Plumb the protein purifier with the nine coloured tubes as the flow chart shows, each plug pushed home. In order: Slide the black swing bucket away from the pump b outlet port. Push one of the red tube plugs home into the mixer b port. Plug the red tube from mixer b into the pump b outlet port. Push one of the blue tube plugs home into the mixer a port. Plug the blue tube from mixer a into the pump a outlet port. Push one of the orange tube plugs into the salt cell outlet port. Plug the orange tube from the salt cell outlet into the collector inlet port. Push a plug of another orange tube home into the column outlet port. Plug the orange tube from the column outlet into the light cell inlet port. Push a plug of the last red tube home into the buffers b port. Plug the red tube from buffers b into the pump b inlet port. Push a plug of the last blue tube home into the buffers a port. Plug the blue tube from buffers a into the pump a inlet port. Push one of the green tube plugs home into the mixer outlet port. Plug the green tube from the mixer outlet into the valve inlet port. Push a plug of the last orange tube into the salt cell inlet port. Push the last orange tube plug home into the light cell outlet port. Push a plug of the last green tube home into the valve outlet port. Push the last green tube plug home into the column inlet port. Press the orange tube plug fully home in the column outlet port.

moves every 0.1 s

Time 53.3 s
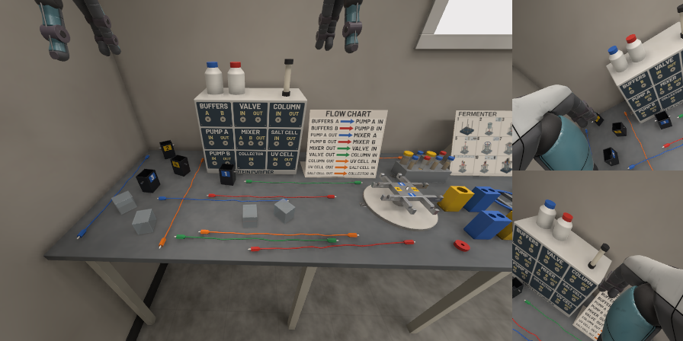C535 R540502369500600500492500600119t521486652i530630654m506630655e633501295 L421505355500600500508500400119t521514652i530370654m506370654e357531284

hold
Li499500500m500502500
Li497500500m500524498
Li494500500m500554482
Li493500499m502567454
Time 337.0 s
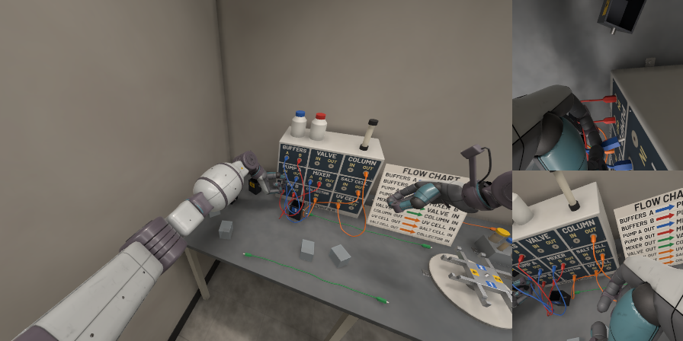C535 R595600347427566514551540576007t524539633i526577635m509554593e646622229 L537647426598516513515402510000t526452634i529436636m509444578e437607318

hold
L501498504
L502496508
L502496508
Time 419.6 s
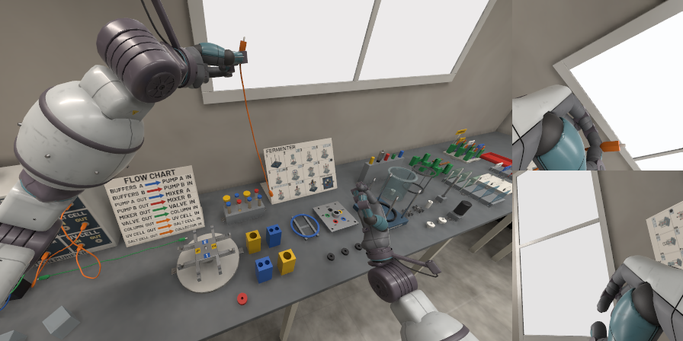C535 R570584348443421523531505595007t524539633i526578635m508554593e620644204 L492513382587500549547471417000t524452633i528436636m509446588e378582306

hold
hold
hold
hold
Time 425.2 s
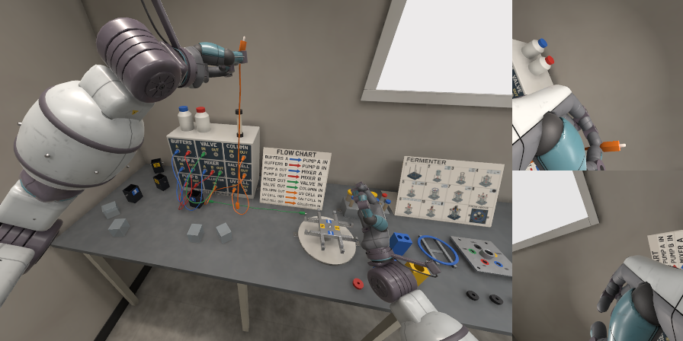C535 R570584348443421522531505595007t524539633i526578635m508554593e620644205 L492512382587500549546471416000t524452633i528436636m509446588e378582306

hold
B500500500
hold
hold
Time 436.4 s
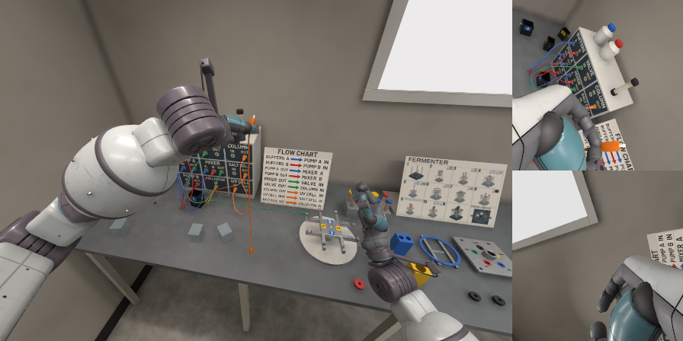C535 R570584348443421523531505595007t524539633i526578635m508554593e620644204 L497558374574533559566450445000t524452633i528436636m509446588e384590307

L507551512490495505500e505501503
L504550515490495505500e503498503
L499549518491495505500e504503501
L495550520491495505500e506510499
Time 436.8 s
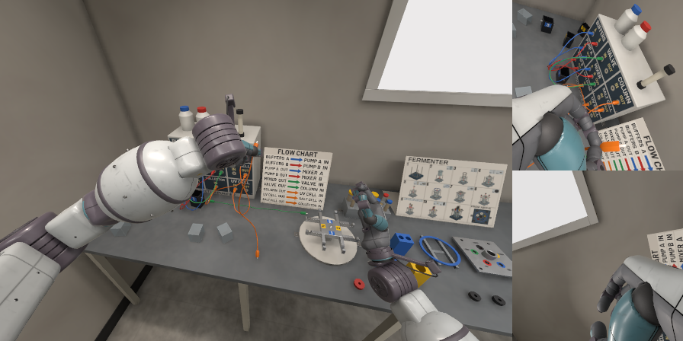C535 R570584348443421522531505595007t524539633i526578635m508554593e620644204 L498578379568545558573447456000t524452633i528436636m509446588e386592307

L491547522492495505500
L488545523492495505500
L485545524492495505500
L483544525493495505500
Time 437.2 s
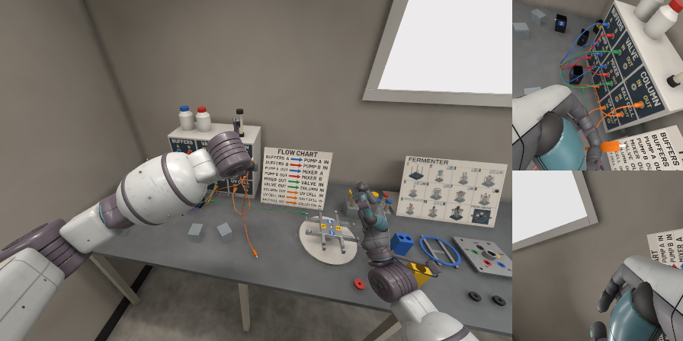C535 R570584348443421523531505595007t524539633i526578635m508554593e620644204 L493602390559558556580448469000t524452633i528436636m509446588e388596306

L481542526493495505500
L479541526493495505500
L478540527494495505500
L477541526494495505500
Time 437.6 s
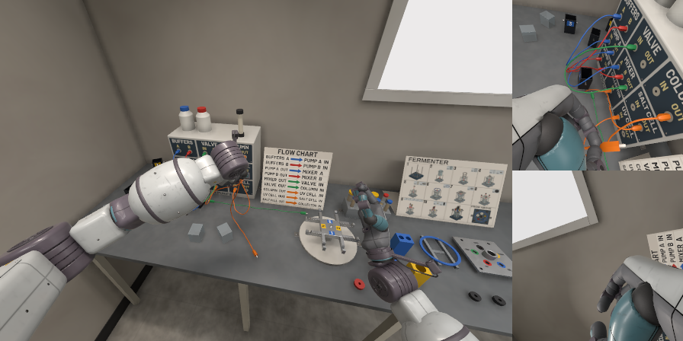C535 R570584348443421523531505595007t524539633i526578635m508554593e620644204 L484620401551567554585452480000t524452633i528436636m509446588e389598306

L477540526494496505500
L477539527494496505500
L477539528494495505500e512505504
L479539529495495505500e515506505
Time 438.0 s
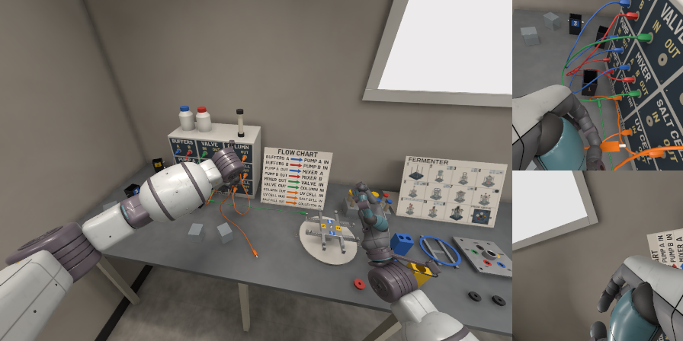C535 R570584348443421523531505595007t524539633i526578635m508554593e620644204 L474638412542576550589457489000t524452633i528436636m509446588e392599307

L482534530496496505500
L487526530496497505500
L494515528
L500507525499498502500
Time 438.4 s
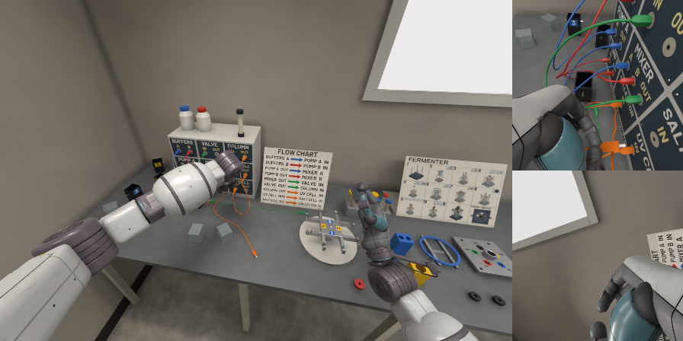C535 R570584348443421523531505595007t524539633i526578635m508554593e620644204 L467649423536581547592461496000t524452633i528436636m509446588e400599311

L503501520
L504497515
L502499507
L501499502
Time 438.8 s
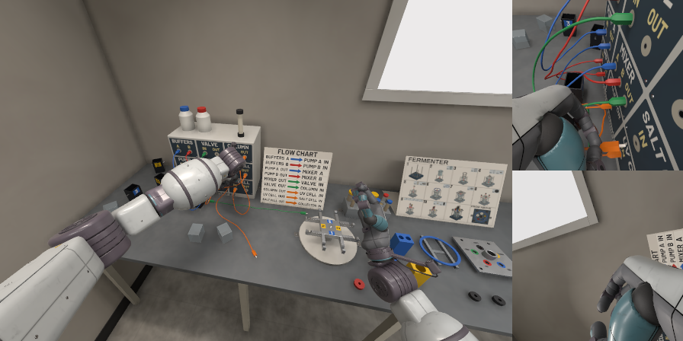C535 R570584348443421523531505595007t524539633i526578635m508554593e619644204 L468650431534581547593463497000t524452633i528436636m509446588e405597315

hold
Lm500500499
L500500501
L500500506
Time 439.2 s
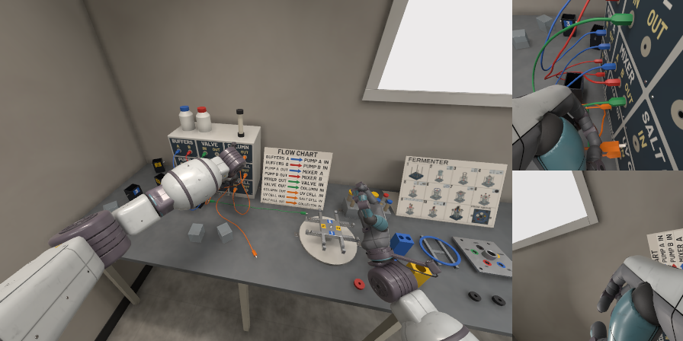C535 R570584348443421523531505595007t524539633i526578635m508554593e620644204 L468650431534581547593463497000t524452633i528436636m509446588e405597315

L500500510
L501499509
L501500506
L501499504
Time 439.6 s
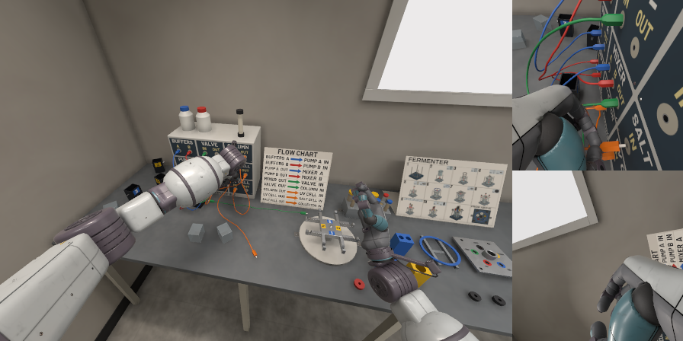C535 R570584348443421523531505595007t524539633i526578635m508554593e620644204 L468650434534581547593463497000t524452633i528436636m509446588e408596316

L501499503
hold
L500499502
L501496501
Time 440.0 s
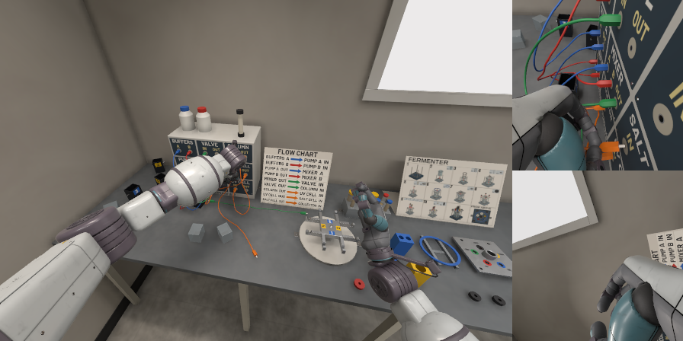C535 R570584348443421522531505595007t524539633i526578635m508554593e620644204 L468650435534581547593463497000t523452633i528436636m509446588e408596317

L502493499
L503491500m500500501
L503491501
Lt502496498i501506496
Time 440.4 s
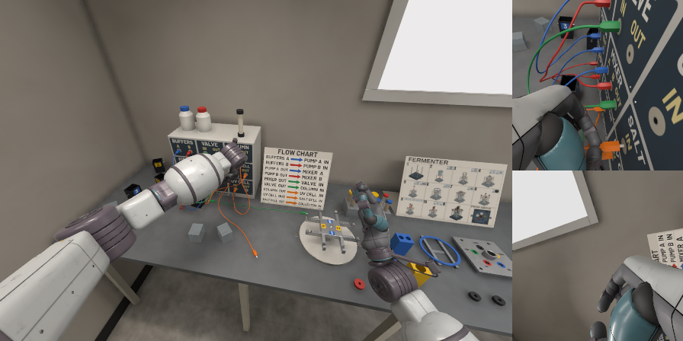C535 R570584348443421522531505595007t524539633i526578635m508554593e620644204 L469647435534581547593463497000t523452633i528435636m509446588e408595317

L502497502t502495498i501507496
Li501508496m500500499
hold
Lt502493497i502509495
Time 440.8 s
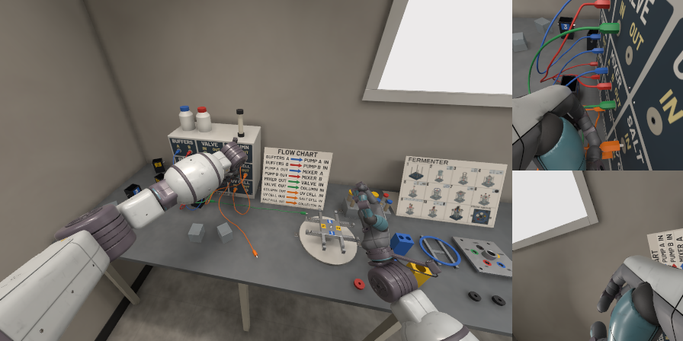C535 R570584348443421522531505595007t524539633i526578635m508554593e620644204 L469647435534581547593463497000t523452633i528435636m509446588e408595317

Lm500500499
Lt502492496
Li502510494
Lt502491496m500500499
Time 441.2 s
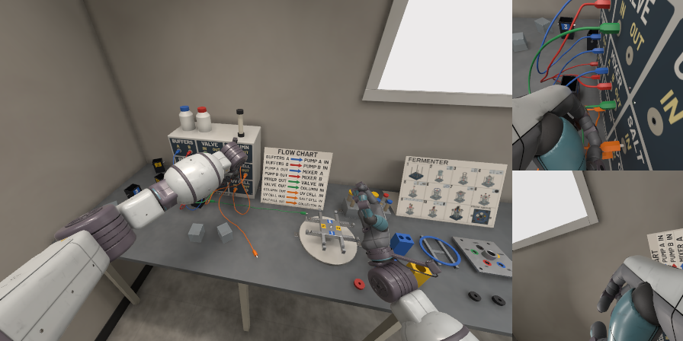C535 R570584348443421522531505595007t524539633i526578635m508554593e620644204 L469647435534581547593463497000t523452633i528435636m509446587e408595317

Lt502491495i501511493
Lt501490495i500512493
Li499512492m500500499
Lt501489494i500513492
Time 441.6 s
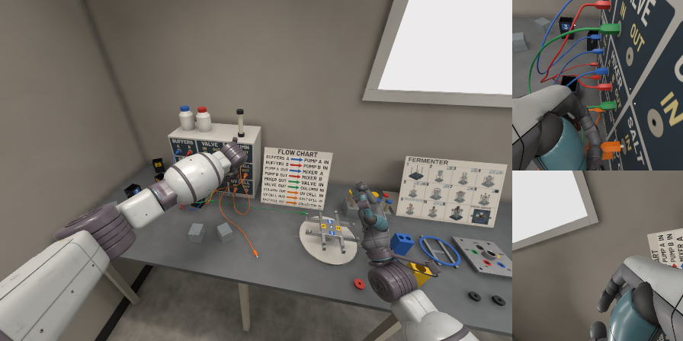C535 R570584348443421522531505595007t524539633i526578635m508554593e620644204 L469646435534581547593463497000t523451633i528435636m509446586e408595318

hold
Lt502488494i502514491m500500499
Li503514491
Lt503488493
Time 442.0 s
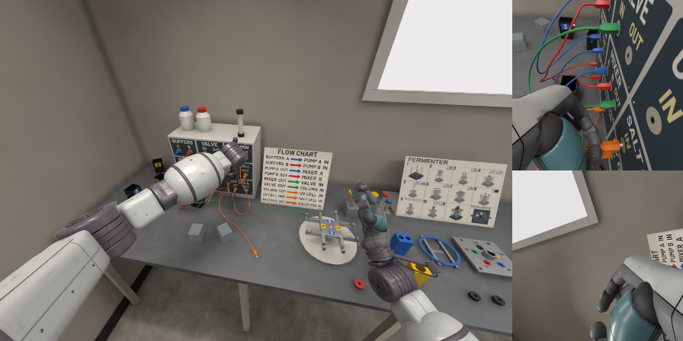C535 R570584348443421522531505595007t524539633i526578635m508554593e620644204 L469647435534581547593463497000t523451633i528435636m509446585e408595318

L502499504t503487493i503515490m500500499
L502499507
L503499510t503486493i503516490
L503499513t503486492m500500499
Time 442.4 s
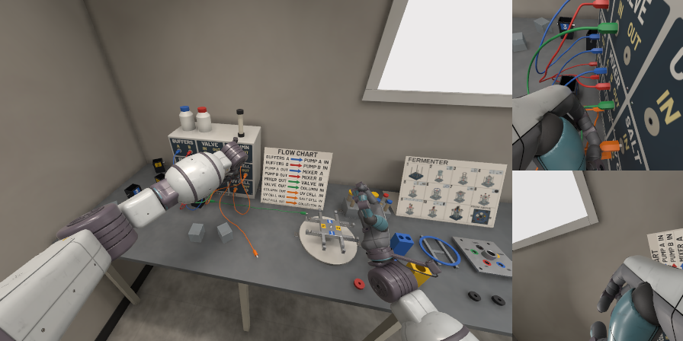C535 R570584348443421522531505595007t524539633i526578635m508554593e620644205 L470647436534581547593463497000t523451633i528435636m509446584e409595318

L504499514i504517489
L505498516t504485492
L505499514t504485491i504518488m500499499
hold
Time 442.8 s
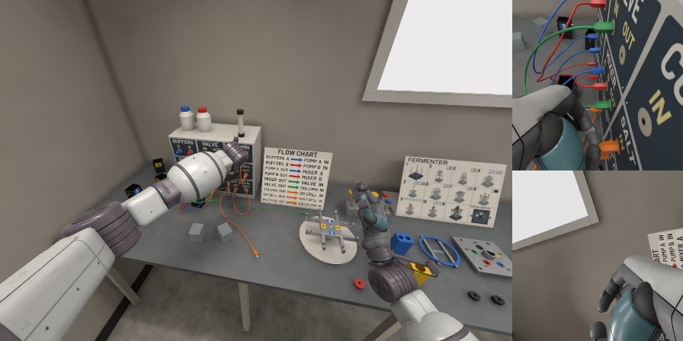C535 R570584348443421522531505595007t524539633i526578635m508554593e620644205 L470647438534581547593463498000t522450632i528435636m509445583e411594320

Lt504484491i504519487
Lm500500499
Lt505483490i505520486
R496508505500500495500 L503499508
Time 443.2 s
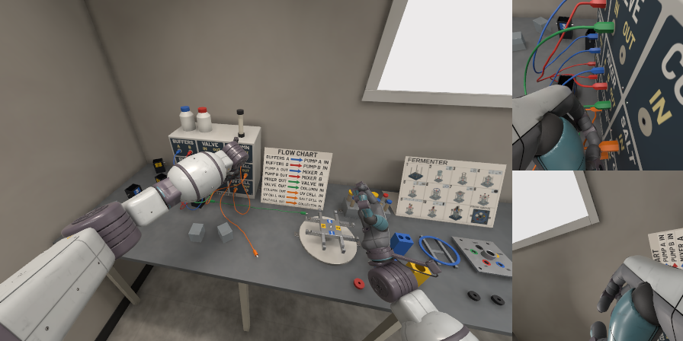C535 R570584348443421522531505595007t524539633i526578635m508554593e620644205 L470647438534581547593463498000t522450632i528435636m509445582e411594320

R489514508500500487500 L502500502i505521486m500500499
R484518510500500482500 L502501501t504486492i504516489m500500501
R483518509501499481500 L502501501t502498497i501503495m500501506
R482518507502498481500 Lt501508501i499490499m499502509
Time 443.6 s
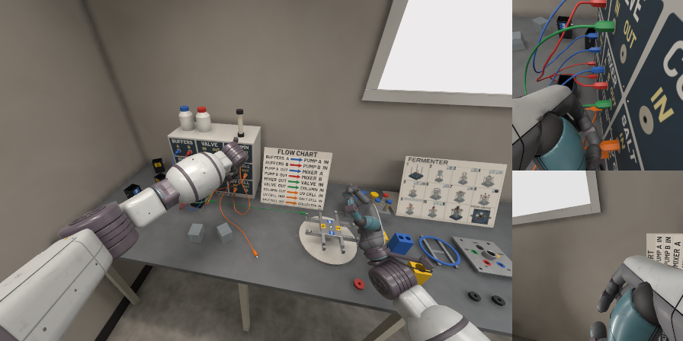C535 R563591350427435521531497595007t524539633i526578635m508554593e629638208 L470647437534581548593463497000t523450632i528435635m509445583e410594318

R482517508503498481500 Lt501511502i498487500
R482517508504498481500 Lt501511502i498487501m500501504
R481517508505497481500 Lt501507501i499493501m500499503
R481516508506496481500 L498495500t500502500i500498500
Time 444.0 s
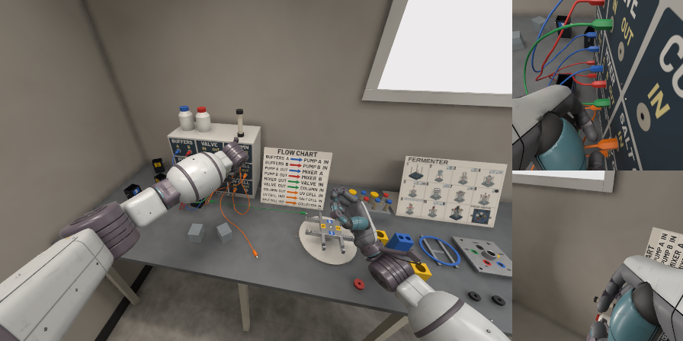C535 R554599353412456516525483595007t524539633i526578635m508554593e638630217 L470648437534581547593463497007t524462633i526422635m509447591e410594318

R481516508506496481500 L496489500t500499500e497499499
R481516507506496481500 L494484494i500501500
R481516507506495482500 L492482485
R482515507507494483500e514481531 L487478474500502500500
